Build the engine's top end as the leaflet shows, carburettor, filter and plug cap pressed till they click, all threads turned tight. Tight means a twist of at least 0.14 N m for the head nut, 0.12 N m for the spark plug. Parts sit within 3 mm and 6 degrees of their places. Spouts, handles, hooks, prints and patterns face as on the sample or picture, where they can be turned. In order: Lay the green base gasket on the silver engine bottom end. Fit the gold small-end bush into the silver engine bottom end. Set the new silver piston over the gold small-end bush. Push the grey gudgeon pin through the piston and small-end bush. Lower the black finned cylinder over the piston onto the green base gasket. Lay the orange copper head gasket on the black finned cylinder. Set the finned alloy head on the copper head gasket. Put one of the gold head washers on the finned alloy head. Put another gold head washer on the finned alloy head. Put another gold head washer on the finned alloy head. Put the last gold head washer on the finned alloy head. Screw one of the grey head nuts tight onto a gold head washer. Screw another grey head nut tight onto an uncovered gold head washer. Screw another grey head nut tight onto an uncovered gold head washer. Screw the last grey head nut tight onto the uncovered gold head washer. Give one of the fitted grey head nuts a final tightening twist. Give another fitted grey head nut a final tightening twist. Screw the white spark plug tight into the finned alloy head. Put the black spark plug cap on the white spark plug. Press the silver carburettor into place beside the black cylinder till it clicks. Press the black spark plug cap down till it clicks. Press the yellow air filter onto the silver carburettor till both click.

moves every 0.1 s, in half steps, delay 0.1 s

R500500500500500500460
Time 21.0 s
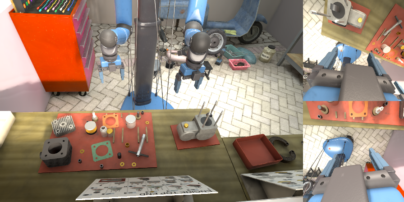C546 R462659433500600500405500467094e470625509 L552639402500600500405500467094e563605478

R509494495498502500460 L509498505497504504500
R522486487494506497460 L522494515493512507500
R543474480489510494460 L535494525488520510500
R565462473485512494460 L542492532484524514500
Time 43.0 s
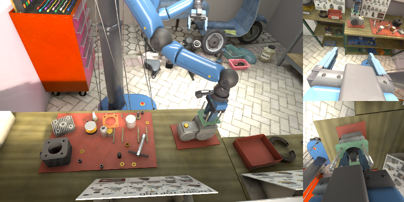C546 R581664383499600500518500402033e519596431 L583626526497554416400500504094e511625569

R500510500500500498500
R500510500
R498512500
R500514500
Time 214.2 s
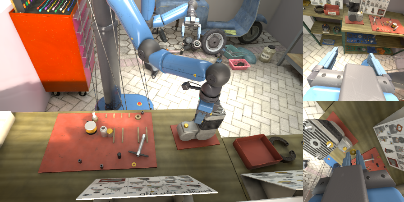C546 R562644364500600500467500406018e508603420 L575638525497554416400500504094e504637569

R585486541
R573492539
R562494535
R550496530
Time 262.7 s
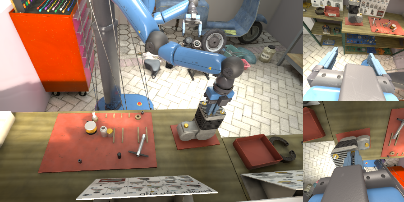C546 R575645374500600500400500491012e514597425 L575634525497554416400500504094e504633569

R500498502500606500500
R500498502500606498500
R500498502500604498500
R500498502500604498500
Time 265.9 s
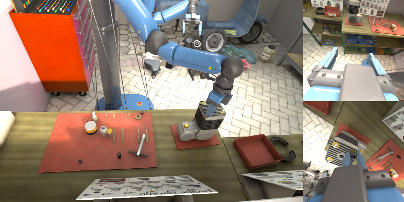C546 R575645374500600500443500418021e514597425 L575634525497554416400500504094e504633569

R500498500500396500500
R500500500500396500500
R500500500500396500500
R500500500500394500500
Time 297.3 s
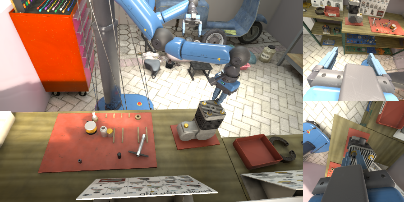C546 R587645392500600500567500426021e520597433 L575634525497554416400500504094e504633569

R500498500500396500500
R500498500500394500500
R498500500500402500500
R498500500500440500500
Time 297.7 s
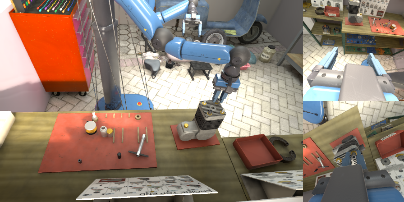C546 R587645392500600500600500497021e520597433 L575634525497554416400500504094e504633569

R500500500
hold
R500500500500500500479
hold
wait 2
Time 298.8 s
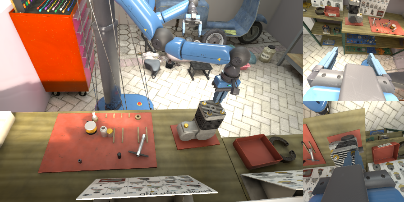C546 R587645392500600500599500514012e520597433 L575634525497554416400500504094e504633569

R498498502500590500500
R498498502500604500500
R498498502500604500500
R498498502500604500500
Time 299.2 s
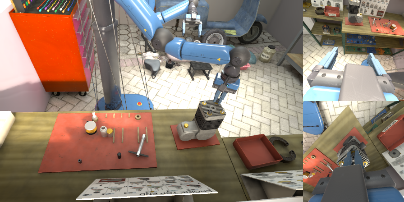C546 R587645392500600500588500452012e520597433 L576634525497554416400500504094e504633569

R498498502500604500500
R498498502500604500500
R498498502500604500500
R498498502500604500500
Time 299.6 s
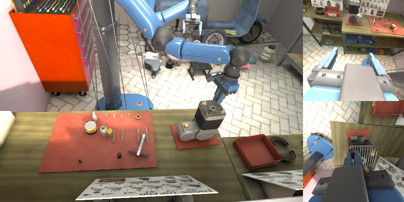C546 R587645392500600500527500404012e520597433 L576634525497554416400500504094e504633569

R498498502500604500500
R498498502500606500500
R498498502500606500500
R498498502500604500500
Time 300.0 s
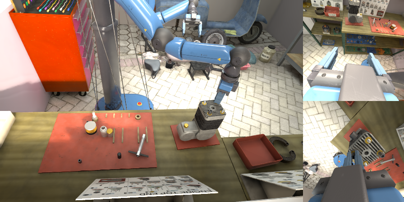C546 R587645391500600500449500414012e520597433 L575634525497554416400500504094e504633569

R498498502500604500500
R498498502500604500500
R498498502500604500500
R498498502500604500500
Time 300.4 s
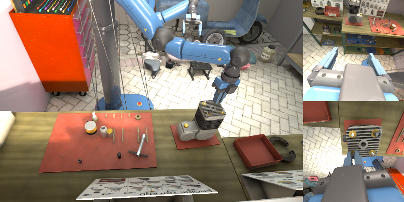C546 R587645391500600500403500477012e520597433 L575634525497554416400500504094e504633569

R498498502500604500500
R498498502500604500500
R498496502500604498500
R498496502500604498500
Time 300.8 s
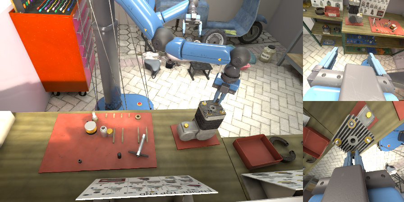C546 R587645391500600500416500554012e520597433 L575634525497554416400500504094e504633569

R498496502500606500500
R500496502500604500500
R500496502500604500500
R500496502500604500500
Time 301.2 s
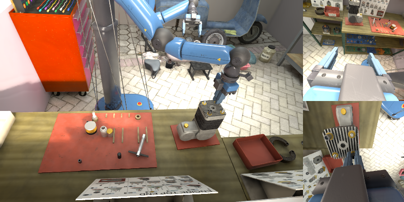C546 R587645392500600500481500598012e520597433 L575634525497554416400500504094e504633569

R500496502500598500510
R498496502500560500509
R498496502500520500500
hold
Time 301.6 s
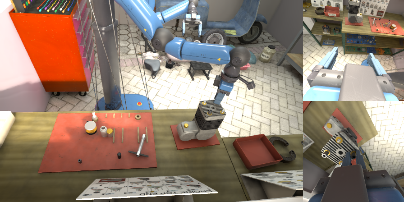C546 R587645392500600500537500593022e520597433 L575634525497554416400500504094e504633569

R500500500500492500500
R500500500500454500500
R500500500500416500500
R500500500500400500500
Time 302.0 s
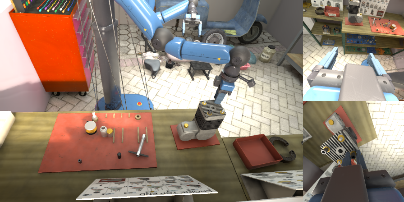C546 R587645392500600500514500599021e520597433 L575634525497554416400500504094e504633569

R500500500500396500500
R500500500500394500500
R498500500500394500500
R498498500500396500500
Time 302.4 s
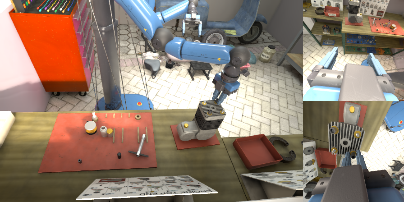C546 R587645392500600500438500579021e520597433 L575634525497554416400500504094e504633569

R500498500500396500500
R500500500500396500500
R500500500500396500500
R500500500500396500500
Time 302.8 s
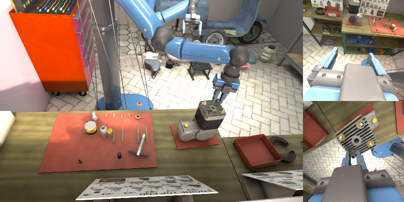C546 R587645392500600500401500510021e520597433 L575634525497554416400500504094e504633569

R500498500500396500500
R500498500500396500500
R500500500500396500500
R498500500500396500500
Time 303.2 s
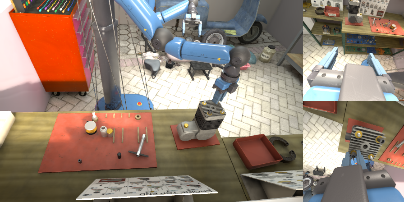C546 R587645392500600500423500436021e520597433 L575634525497554416400500504094e504633569

R498500502500396500500
R500500502498396500500
R500498500498394500500
R500498500500394500500
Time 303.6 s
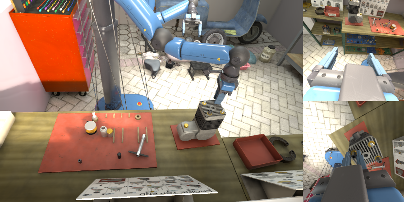C546 R587645392500600500493500400021e519597433 L575634525497554416400500504094e504633569

R500500500500396500500
R500500500500396500500
R500500500500396500500
R500498500498396500500
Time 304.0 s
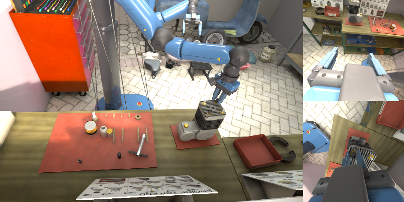C546 R587645392500600500568500426021e520597433 L575634525497554416400500504094e504633569

R498498500498396500500
R498500502500396500500
R500500500500402500500
R500500500500440500500
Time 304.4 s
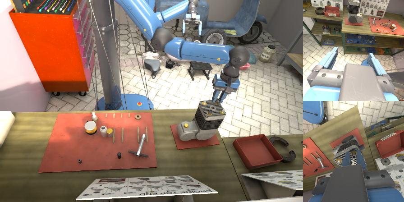C546 R587645392500600500600500497021e519597433 L575634525497554416400500504094e504633569

R500498500500480500500
hold
R500498500500500500479
R500500500
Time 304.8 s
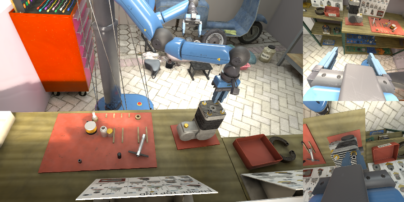C546 R587645392500600500599500515021e520597433 L575634525497554416400500504094e504633569

hold
hold
hold
hold
R498500500500546500500
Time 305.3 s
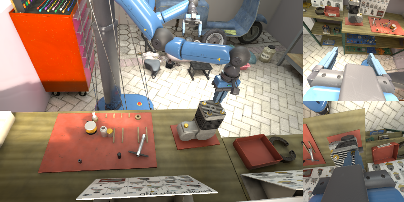C546 R587645392500600500599500515012e520597433 L575634525497554416400500504094e504633569

R498500500500590500500
R498500500500604500500
R498500500500604500500
R498500500500604500500
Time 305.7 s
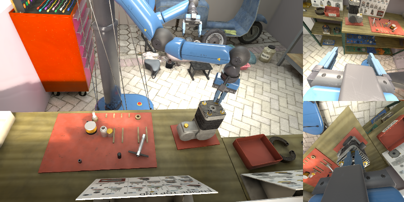C546 R587645392500600500588500452012e520597433 L576634525497554416400500504094e504633569

R498500500500604500500
R498500502500604500500
R498500502500604500500
R496498501500606500500
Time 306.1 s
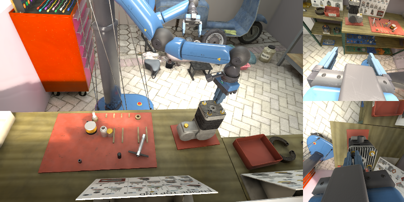C546 R588645392500600500527500404012e520597433 L576634525497554416400500504094e504633569

R496498501500606500500
R496498501502604500500
R496498501502604500500
R496498501500604500500
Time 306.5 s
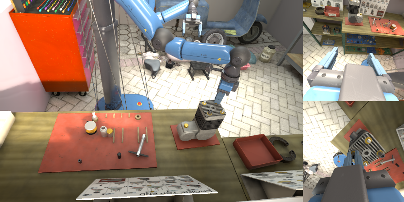C546 R587645391500600500449500414012e520597433 L576634525497554416400500504094e504633569

R497498504500604500500
R497498504500604500500
R497498504502604500500
R497498504502604500500
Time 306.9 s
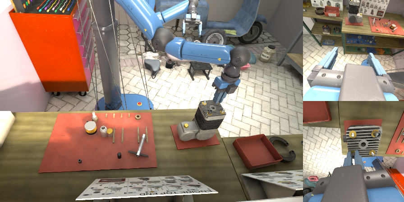C546 R587645391500600499403500477012e520597433 L575634525497554416400500504094e504633569

R497498504500604500500
R497498504500606500500
R497498504500606500500
R497498504500604498500
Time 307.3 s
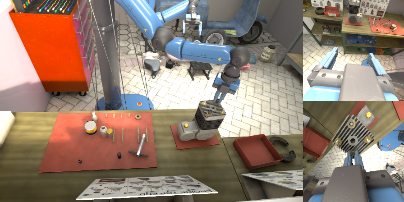C546 R587645391499600500417500555012e520597433 L575634525497554416400500504094e504633569

R499498504500604498500
R500498502500604500500
R500498502500604500500
R500498502500604500500
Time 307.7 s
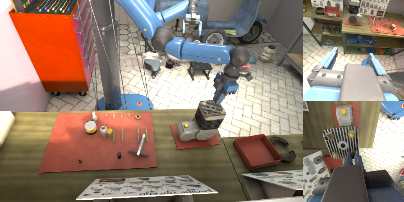C546 R587645392500600500481500598012e520597433 L575634525497554416400500504094e504633569

R500498502500596500510
R500498502500560498509
hold
R500498502500502500500
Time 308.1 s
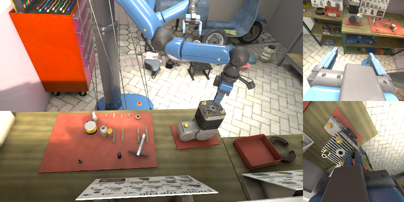C546 R587645392500600500537500593012e520597433 L575634525497554416400500504094e504633569

hold
R500498500500500500500
R500500500500494500500
R500500500500456500500
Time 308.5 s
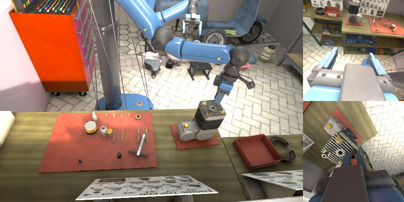C546 R587645392500600500537500593021e520597433 L575634525497554416400500504094e504633569

R498500500500414500500
R498498500500398500500
R500498500500396500500
R500498500500396500500
